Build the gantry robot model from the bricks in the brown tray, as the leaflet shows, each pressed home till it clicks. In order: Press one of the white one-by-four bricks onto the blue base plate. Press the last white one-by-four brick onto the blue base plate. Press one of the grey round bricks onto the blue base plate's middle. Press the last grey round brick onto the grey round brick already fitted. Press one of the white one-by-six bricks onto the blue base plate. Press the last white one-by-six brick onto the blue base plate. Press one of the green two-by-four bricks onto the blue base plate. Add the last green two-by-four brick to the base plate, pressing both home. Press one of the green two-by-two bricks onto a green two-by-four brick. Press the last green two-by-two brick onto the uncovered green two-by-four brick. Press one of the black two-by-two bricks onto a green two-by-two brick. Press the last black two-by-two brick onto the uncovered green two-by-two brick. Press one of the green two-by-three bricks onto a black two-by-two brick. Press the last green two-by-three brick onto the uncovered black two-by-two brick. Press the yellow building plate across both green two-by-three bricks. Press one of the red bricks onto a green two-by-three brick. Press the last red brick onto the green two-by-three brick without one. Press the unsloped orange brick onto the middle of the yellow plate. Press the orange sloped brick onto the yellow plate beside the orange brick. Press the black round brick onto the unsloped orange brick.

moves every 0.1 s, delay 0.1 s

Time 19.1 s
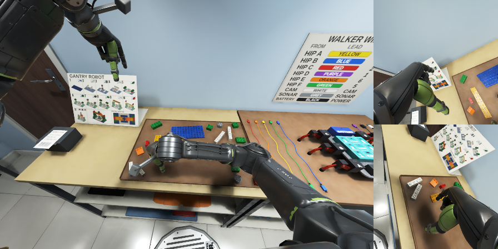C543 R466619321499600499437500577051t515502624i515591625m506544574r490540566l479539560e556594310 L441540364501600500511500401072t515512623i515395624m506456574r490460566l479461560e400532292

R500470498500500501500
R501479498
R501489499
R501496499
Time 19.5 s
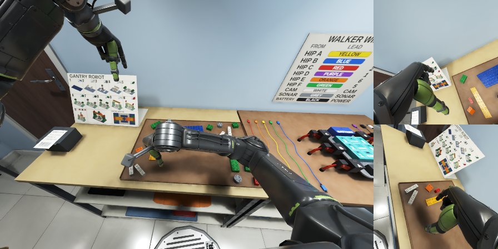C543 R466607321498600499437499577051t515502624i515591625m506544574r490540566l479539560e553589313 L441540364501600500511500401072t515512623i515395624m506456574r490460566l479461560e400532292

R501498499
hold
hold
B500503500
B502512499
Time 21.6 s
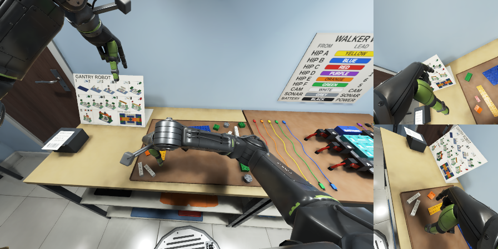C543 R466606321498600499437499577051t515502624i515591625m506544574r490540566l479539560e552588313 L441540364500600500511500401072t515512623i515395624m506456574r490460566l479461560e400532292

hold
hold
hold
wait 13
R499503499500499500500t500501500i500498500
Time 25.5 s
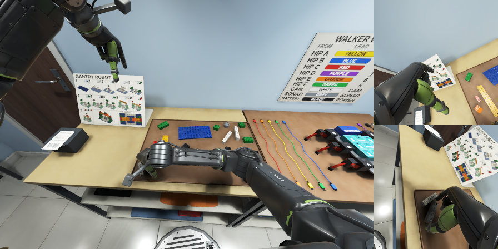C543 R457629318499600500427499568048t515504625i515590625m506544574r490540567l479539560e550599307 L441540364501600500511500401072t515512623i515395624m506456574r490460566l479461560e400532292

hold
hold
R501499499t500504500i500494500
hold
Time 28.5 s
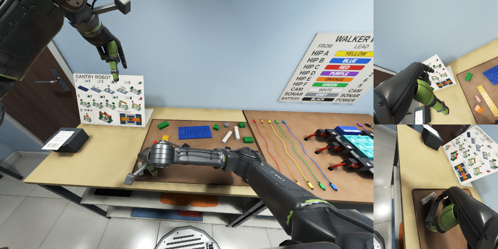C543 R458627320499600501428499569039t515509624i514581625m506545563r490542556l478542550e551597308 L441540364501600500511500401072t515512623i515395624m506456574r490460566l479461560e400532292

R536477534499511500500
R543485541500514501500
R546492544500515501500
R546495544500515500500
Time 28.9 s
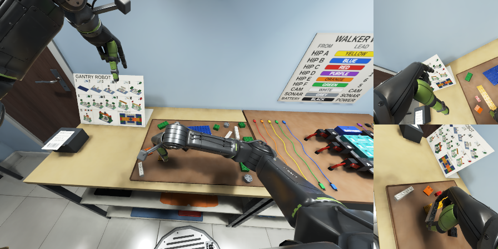C543 R472618334498600500440499580039t515509624i514581625m506545563r490542556l478542550e562592310 L441540364501600500511500401072t515512623i515395624m506456574r490460566l479461560e400532292

R546497544500515500500
R546498544500515500500e527491497
R546500544500515500500e523491497
R546500544500516500500e519492497
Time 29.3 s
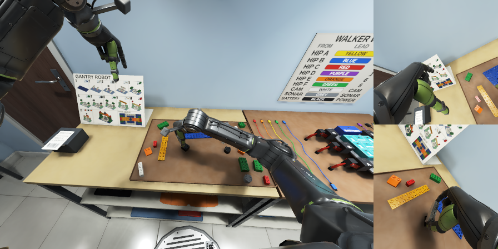C543 R492617353498600500460499591039t515509624i514581625m506545563r490542556l478542550e574590309 L441540364500600500511500401072t515512623i515395624m506456574r490460566l479461560e400532292

R545502543500515500500
R544504542500515500500
R537510535500512500500
R528514527500509500500
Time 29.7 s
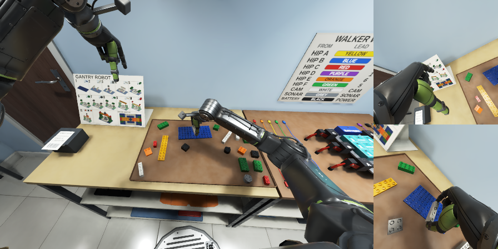C543 R512619372498600499481500598039t515509624i514581625m506545563r490542556l478542550e581587308 L441540364500600500511500401072t515512623i515395624m506456574r490460566l479461560e399533292

R517516516501506500500
R508513507501503500500
R503507502
R500502500
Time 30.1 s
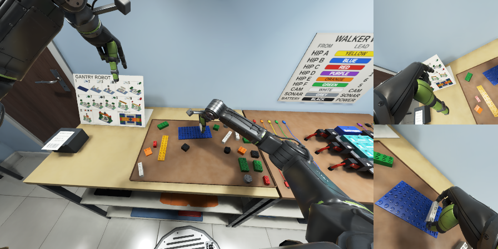C543 R520625380498600499491500600039t514509624i514581625m506545563r490542556l478542550e582588306 L441540364500600500511500401072t515512623i515395624m506456574r490460566l479461560e399533292

hold
hold
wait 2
R499498498
hold
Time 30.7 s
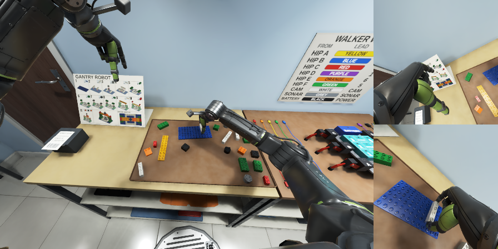C543 R520626381498600500491500600039t514509624i514581625m506545563r490542556l478542550e582589306 L441540364500600500511500401072t515512623i515395624m506456574r490460566l479461560e399533292

hold
R499499499
hold
R500499499
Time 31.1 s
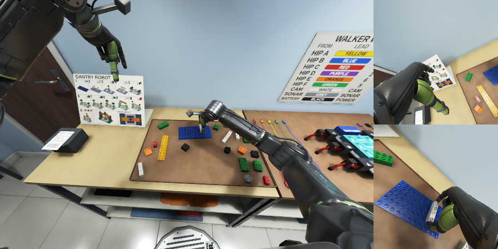C543 R520626380498600500491500600039t514509624i514581625m506545563r490542556l478542550e582589307 L441540364500600500511500401072t515512623i515395624m506456574r490460566l479461560e399533292

hold
Rt501533493r500501500
hold
hold
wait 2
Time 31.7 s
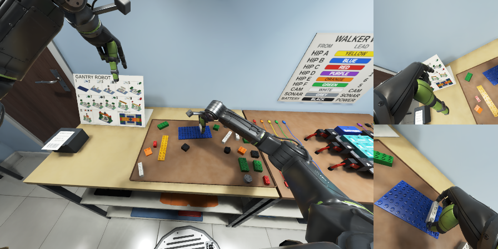C543 R520626380498600500491500600039t514509624i514581625m506545563r490543556l478542550e582589307 L441540364500600500511500401072t515512623i515395624m506456574r490460566l479461560e399533292

R500501498501501500500
R500503498
R501504498500501501500
R501503498500501501500
R500502498501501500500
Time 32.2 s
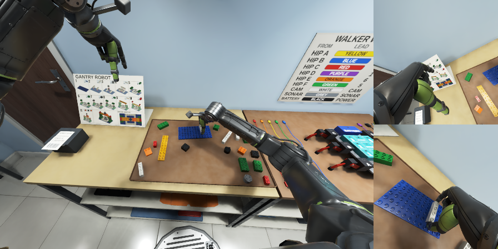C543 R520628380497600500492500600039t514509624i514581625m506545563r490543556l478542550e582590306 L441540364500600500511500401072t515512623i515395624m506456574r490460566l479461560e399533292

R500501499
R499501499
hold
hold
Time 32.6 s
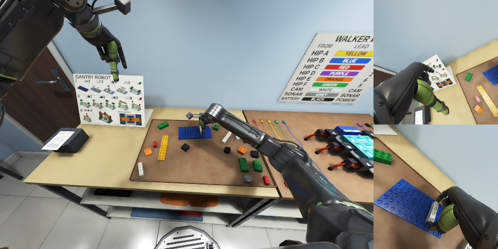C543 R520629380497600501493499600039t513509624i514581625m506545563r490543556l478542550e582590306 L441540364500600500511500401072t515512623i515395624m506456574r490460566l479461560e399533292

R500500498
R501500498
R502500499
R501501500
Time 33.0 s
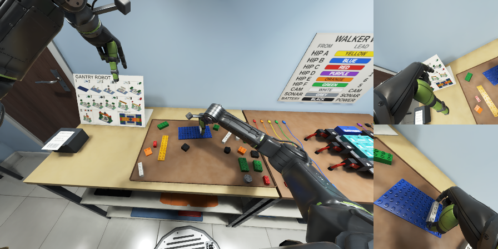C543 R520629380497600501493499600039t513509624i514581625m506545563r490543556l478542550e582590305 L441540364500600500511500401072t515512623i515395624m506456574r490460566l479461560e399533292

hold
R500501500
R500502499
R500504499
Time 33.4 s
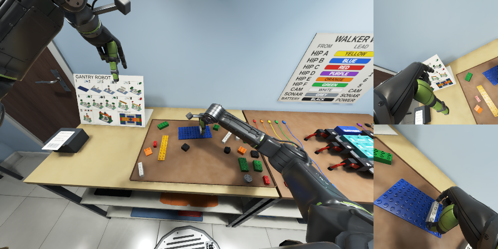C543 R520629380497600501493499600039t514509624i514581625m506545563r490543556l478542550e582590306 L441540364500600500511500401072t515512623i515395624m506456574r490460566l479461560e399533292

R501506499499500500500
R501508499
R501509499498500500500
R501510499
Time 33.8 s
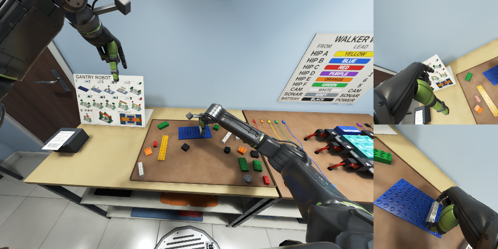C543 R520630381497600501493499600039t513508624i514580625m506545563r490543556l478542550e582591306 L441540364500600500511500401072t515512623i515395624m506456574r490460566l479461560e399533292

R501509499498500499500
R502508499
R502507498
R501504498500500500500
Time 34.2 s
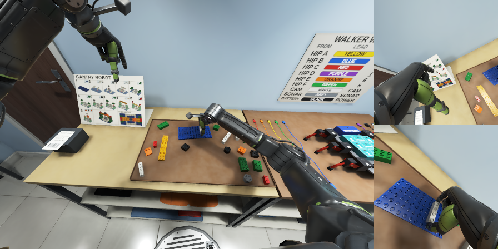C543 R520630381497600499493501600040t513508624i514580625m506545563r490543556l478542550e581591307 L441540364500600500511500401072t515512623i515395624m506456574r490460566l479461560e400533293

R501501498501500500500t503534494i505470493
R501500498
hold
hold
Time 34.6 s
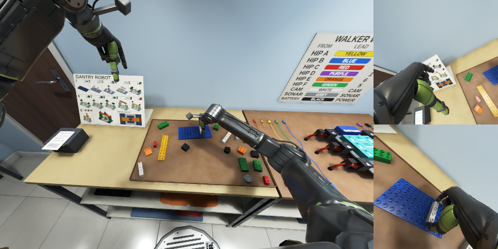C543 R520630380497600500493500600040t514508624i515580625m506545563r490543556l478542550e581591306 L441541364500600500511500401072t515512623i515395624m506456574r490460566l479461560e399533292

Rt502535494
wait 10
Rt503535494
hold
hold
hold
hold
hold
hold
hold
hold
R499499499t502518499i501484498 L501504496t500489502i500516502
R499498500t499500500i500499500 L501510492500499500500
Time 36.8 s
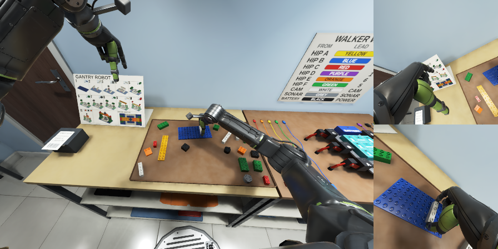C543 R520630380497600500493500600039t515508624i516580625m506545563r490543556l478542550e581591306 L441541364500600500511500401071t515512623i515395624m506456574r490460566l479461560e399533292

R499497500t500498500i500502500 L501519488500498500500t500487501i500508501
R500495499t500497500i500504500 L501527484500497500500t500497500i500500499
R500489499t500494500i500509500m500499503r500499502l500499501 L503535480500497500500t500492501i500510501m500500499r500499499l500499499
R502484497500499500500i500509500m500499507r500499504l501498505e505491503 L503539477500496500500t500498500i500503500m500500501r500499500l500499500
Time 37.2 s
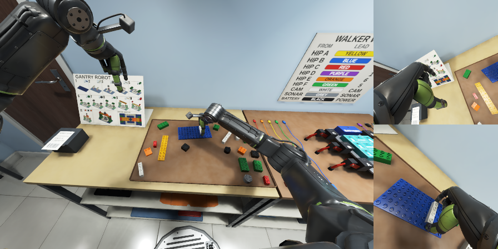C543 R520629380497600500493500600045t515504624i515584625m506545563r490543556l478542550e581590306 L442550358500600500514500401052t515499625i515408625m506456574r490460566l479461560e395538290

R508480486500493500500t501499500i500505500m500499508l500499504 L503542476500496500500m500500501
R517480473501486500500t501508500i500492500m500500509r500498508l501498508 L504544476499496500500t500501499
R525487459501480500500t500513500i500487500 L505544476499496500500t500498500i500504500m500500499e487521490
R530495450500476500500t500513500i500487500r500499505 L505544476500496500500t500483500i501520499m500500497r500500498l501500498e489518490
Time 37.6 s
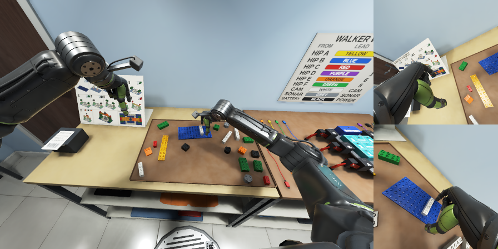C543 R525621373497600501479499598044t515505624i515585625m506543573r490540563l479539557e589587304 L443569349500600500520500402048t515497625i515411626m506456575r490459566l478460560e389548286

R532498447500473499500t500510500i500495500 L504544475500497500500t500496500i500504500m500500499r500501500l501500500
R533499446500472500500t500503500i500497500 L503545476500497500500t500504499i500492500m500500501
R532500446500472500500t500502500 L503545476500496500500
R532500446500473500500i500497500 L503545476499496500500
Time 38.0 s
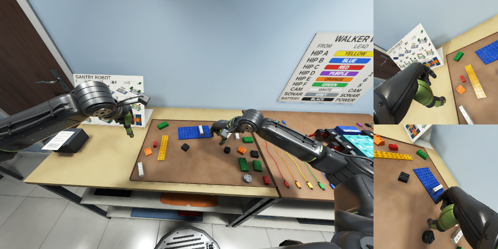C543 R538620351498600501443498582029t515516624i515577625m506544575r490540566l479539560e611582287 L445589339500600501525501403042t515493625i515414626m506456574r490460566l479461560e383556281

R531499447500473500500t501511499i501488498m500500498r500500498l500501498 L502544476499496500500
R531499447500473500500t500504500i500496500m500500499r500500499l500500499 L502543477500496501500e498518494
R531500448499473500500t500499500i500503500m500500501r500500501 L503541478500496501500
R530501450499474500500i499507501m500500501r500500501l500500501 L503537480500497500500
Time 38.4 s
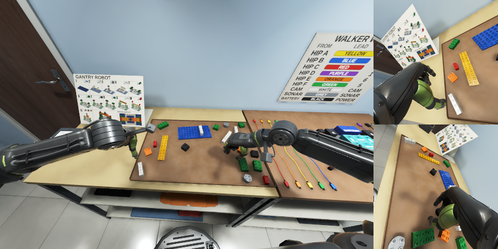C543 R551620328499600501416499554020t516522624i516570625m506544573r490540565l479539559e626567267 L446608329500600500531500405048t515496624i515410626m506456574r490460566l479461560e382565278

R526501457500477501500 L502532482500498500500
R521503465500482501500 L500527485500498500500
R513506477499488500500 L500519490500498500500
R507509487499493500500 L500513494
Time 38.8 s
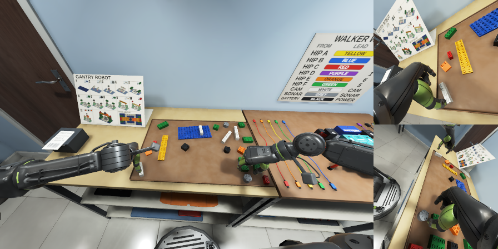C543 R562622312499600501403498526027t515518624i515575625m506544574r490540566l478539560e630551253 L447621322500600500535500406048t515496624i515410626m506456574r490460566l479461560e382573276

R503506495 L500507497
R501502498
R500500499500500499500 L499499499
R499499499
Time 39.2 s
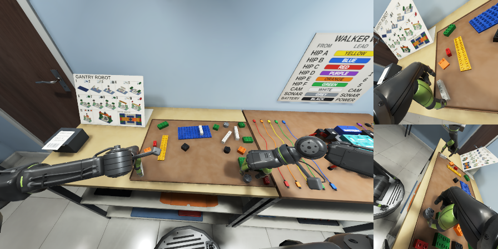C543 R563624310499600500402499522027t515518624i515575625m506544574r490540566l478539560e631549252 L447624321500600500535500406048t515496624i515410626m506456574r490460566l479461560e382575275

hold
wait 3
L499498499
hold
hold
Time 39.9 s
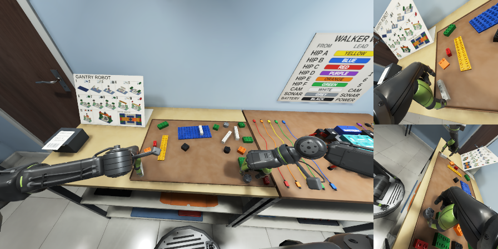C543 R563624310499600500402499522027t515518624i515575625m506544574r490540566l478539560e631549252 L447624321500600500535500406048t515496624i515410626m506456574r490460566l479461560e382575275

hold
R500502499 L499502498
R500504500 L500504496
R499505500500500499500 L500506496500500499500
R499505500 L500508496
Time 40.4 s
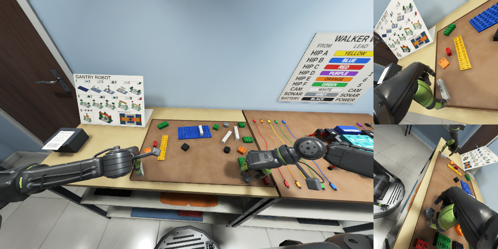C543 R563625310499600500402499522027t515518624i515575625m506544574r490540566l478539560e631550252 L447624321500600500535500406048t515496624i515410626m506456574r490460566l479461560e382576275

R499506499 L500510497
R500506499 L500510499
R500506499 L500507499
R500506500t500505500i500495500 L499503499t500494500i500503500
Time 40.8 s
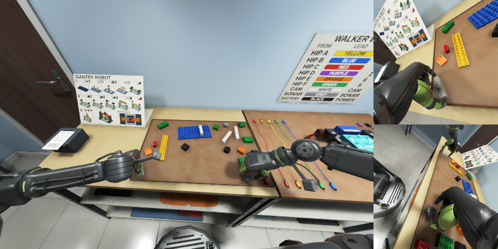C543 R563628310500600500402500522027t515518624i515575625m506544574r490540566l478539560e631551253 L447629320501600500535500406048t515496624i515410626m506456574r490460566l479461560e382578274

R499506500 L499501500
R499505499i500495500 Lt500494500i500503500
Rt500504500i500495500 Lt500495500i500503500
Ri500495500 Lt500495500i500503500
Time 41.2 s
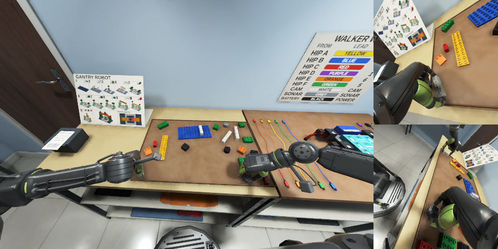C543 R563631310500600500402500522020t515522624i515571625m506543574r490540566l478539560e630553254 L447630320501600500535500406041t515491624i515413626m506456574r490460566l479461560e382578274

Rt500503500i500495500 Lt500499500i500499500
Rt499500500i500499500 Lt500492500i500508500m500500498r500499499l500500499
Rt500508498i501491497m500500499r500500499l500500499 Lt501483498i501518499m500500497r500500497l500500497
Rt501517496i502483495m500500497r500500497l501500497 Lt501477497i502524498m500500497
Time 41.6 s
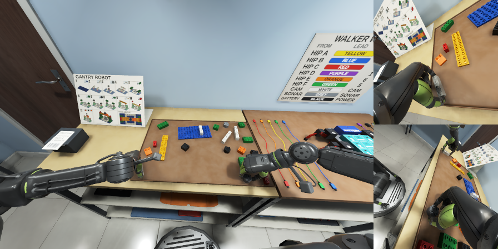C543 R563631310500600500402500522017t515523624i515568626m506543574r490540566l478539560e630553254 L447630320501600500535500406039t515489624i515413626m506456574r490460566l479461560e382578274

Rt502523494i503479493 L500498499t502474495i503527496m500500497r500500497l500500497
Rm500500497r500500497l501501497 L502491502t502471494i503530495m500500497r500500497l500500498e502494506
Rt502523493i503479493m500500497r500500497l501500497 L506482507t502468493i502532494m500500497l501500498e505490512
Rm500500497r500500497l500500498 L516474517500502500500m500500497r500500497l501499498
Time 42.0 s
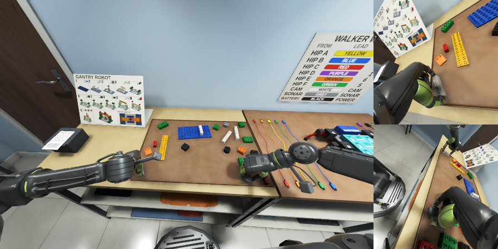C543 R563631310500600500402500522015t515525624i515566625m506544571r490540563l479539557e630553254 L448628320501600500535500406037t515487624i516415626m506456570r491460562l479460556e382577275

Rm500500497r500500497l500500498 L526471528500504500500m500500497l500499498
L535478539500506500500t503468493m500500497r499500497l500500498
Rm500500497r500501497l500501498 L541487546500507500500m500500497r499499498l500500498
L544493548500507500500e542495534
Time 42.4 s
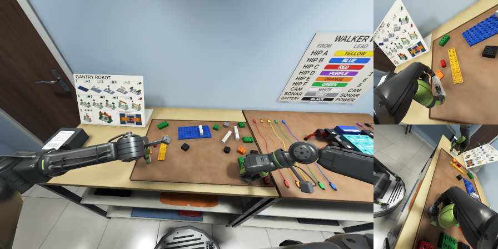C543 R563631310500600500402500522014t515526624i515566625m506544568r490540560l479540554e630553254 L458618332500600500530500405037t515487624i514415626m506456566r491460559l479460553e391574286

Rm500500497l500501498 L544496548501507500500i504532494m500499498r500499499l500499498e543494530
Rm500501497r499501499 L543498548501507500500e545495526
L543500548501507500500t502468493r500499499l500499499e548497523
R499499499 L543502548501507499500e550498519
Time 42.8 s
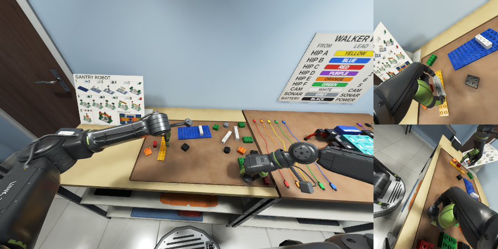C543 R563631310500600500402500522015t515526624i515566625m507544564r490541557l478541552e630553254 L477617353500600499520499402037t515487624i515415626m506455563r490459557l478459551e410572299

Rr500501499l500501499 L542505547501507499500e552499515
L535510540502506499500m500500499r500498499e547501510
L526516530502504500500e540504505
L515517518502502500500
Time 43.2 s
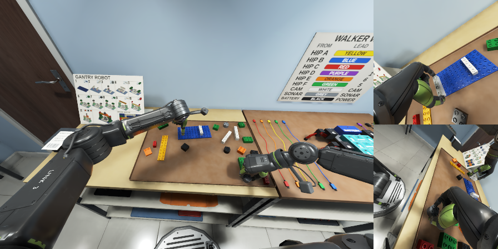C543 R563631310500600500402500522015t515526624i515566625m507545563r490542556l478542551e630553254 L495619372501600498511498401037t515487624i515415626m506455563r490458556l478458551e431571306

L507515509
L501509503501501500500
L500503500
hold
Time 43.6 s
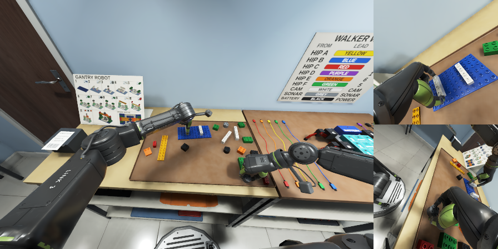C543 R563631310500600500402500522015t515526624i515566625m507545563r490542556l478542551e630553254 L500625378500600499508499400037t515487624i515415626m506455562r490457556l478458551e439573306

L499499499501500499500
hold
hold
L499499499
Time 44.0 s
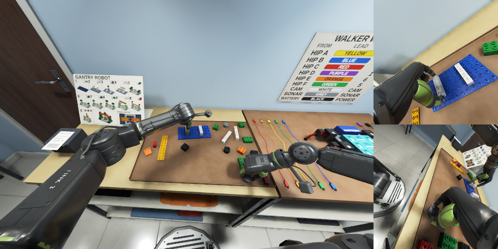C543 R563631310500600500402500522015t515526624i515566625m507545563r490542556l478542551e630553254 L500626378501600500508500400037t515487624i515415626m506455562r490457556l478458551e439573306

hold
L499500498
L500503497
L500504497
L500503498
L499501498
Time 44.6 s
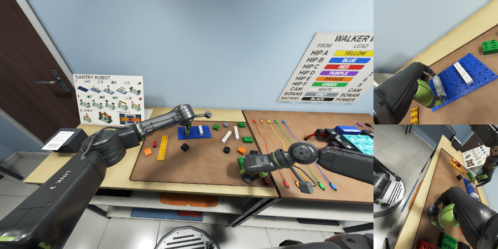C543 R563631310500600500402500522015t515526624i515566625m507545563r490542556l478542551e630553254 L500627377501600500508500400037t515487624i515415626m506455562r490457556l478458551e439574306

L498500498
L499500498
hold
L500500499
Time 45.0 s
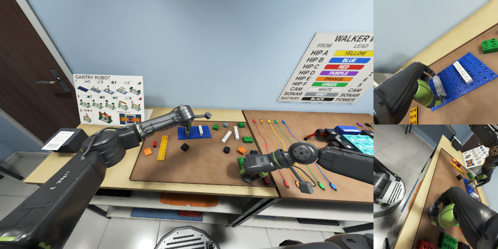C543 R563631310500600500402500522015t515526624i515566625m507545563r490542556l478542551e630553254 L500628377501600500508500400037t515487624i515415626m506455562r490457556l478458551e439575306

L500500500
L499500500
L498501500
hold
